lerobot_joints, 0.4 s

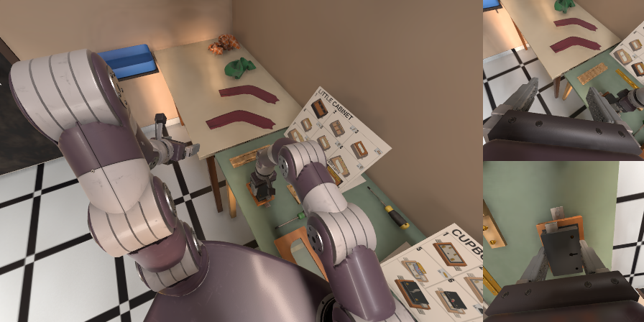R joints -34 70 6 70 1 33 -11, 466 86 41, -1 1 -100, -69 73 1, 60. L joints 44 7 16 139 128 36 14, 396 366 311, 75 7 -66, 5 -100 -5, 94. Torso joints 794. Base. Camera 12 25 861, 56 19 -81, 32 -95 0
{"right_j1.pos": -33.8, "right_j2.pos": 70.4, "right_j3.pos": 6.4, "right_j4.pos": 70.1, "right_j5.pos": 0.9, "right_j6.pos": 33.2, "right_j7.pos": -10.5, "right_grip.pos": 63, "left_j1.pos": 43.7, "left_j2.pos": 7.5, "left_j3.pos": 16.3, "left_j4.pos": 138.6, "left_j5.pos": 128.0, "left_j6.pos": 36.4, "left_j7.pos": 14.3, "left_grip.pos": 100, "t1.pos": 794.4, "forward.pos": 0.0, "left.pos": 0.0, "turn_left.pos": 0.0}

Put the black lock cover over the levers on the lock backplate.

{"right_j1.pos": -35.5, "right_j2.pos": 71.4, "right_j3.pos": 5.5, "right_j4.pos": 68.4, "right_j5.pos": -4.4, "right_j6.pos": 36.5, "right_j7.pos": -4.5, "right_grip.pos": 53, "left_j1.pos": 43.7, "left_j2.pos": 7.5, "left_j3.pos": 16.4, "left_j4.pos": 138.6, "left_j5.pos": 128.1, "left_j6.pos": 36.4, "left_j7.pos": 14.3, "left_grip.pos": 100, "t1.pos": 794.4, "forward.pos": 0.0, "left.pos": 0.0, "turn_left.pos": 0.0}
